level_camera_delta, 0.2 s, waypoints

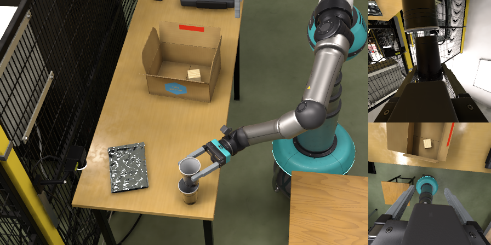R 96 1240 1536, 0 100 0, 16 0 99, 80. L -97 1419 970, -81 -6 -58, 58 0 -81, 60. Camera 1603, -6 77 63, 100 8 0

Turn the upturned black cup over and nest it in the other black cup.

R500500500 L490522501500500500499
